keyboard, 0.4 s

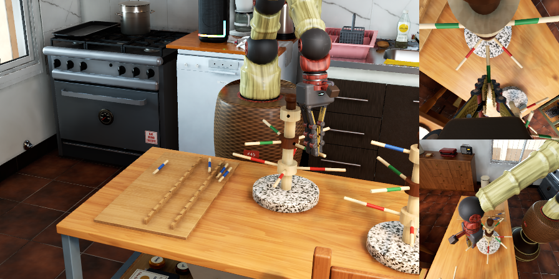R 287 577 1349, 6 99 -13, 90 0 43, 8. Base. Camera 795, 0 38 92, 100 0 0

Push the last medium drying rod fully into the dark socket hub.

> a5 w10 e1 x8
